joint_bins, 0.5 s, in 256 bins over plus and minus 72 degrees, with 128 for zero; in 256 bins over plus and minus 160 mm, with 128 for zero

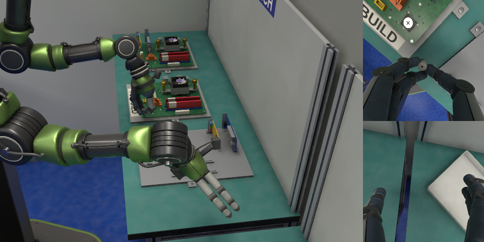R joints -3 22 82 38 -92 49, 697 -105 166, 60 13 -79, 52 -82 26, 126, tips 0 -75 146, 12 74 147, -12 74 147. L joints 20 -21 120 22 -74 129, 354 303 68, -8 13 -99, 88 -45 -13, 0, tips 0 11 144, 12 -13 147, -12 0 143. Torso joints 712. Base. Camera 806 -868 920, -21 79 -58, 96 27 2

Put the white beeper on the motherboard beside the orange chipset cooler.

128 128 128 128 128 128 255 128 128 128 128 128 128 128 128 128 164 135 119 138 116 96 0 128 128 128 128 128 128 128 128 128 128 128 128 128
